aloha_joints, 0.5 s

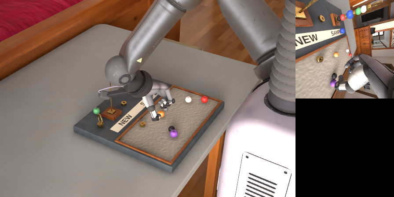R joints 131 18 19 108 117 79 -53, 386 -227 67, -44 -3 -90, 8 -100 0, 16, tips 14 20 90, 14 59 91, 6 37 63, -9 34 55. Torso joints 625. Base. Camera -45 527 713, 44 -70 -57, -84 -54 1
[2.295, 0.308, 0.336, 1.888, 2.041, 1.372, -0.919, 0.20, 0.014, 0.020, 0.090, 0.014, 0.059, 0.091, 0.006, 0.037, 0.063, -0.009, 0.034, 0.055, 0.625, 0.000, 0.000, 0.000]

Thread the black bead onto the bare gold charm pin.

[2.153, 0.379, 0.317, 1.721, 2.307, 1.526, -0.880, 0.20, 0.014, 0.020, 0.090, 0.014, 0.060, 0.092, 0.006, 0.037, 0.063, -0.009, 0.034, 0.056, 0.625, 0.000, 0.000, 0.000]
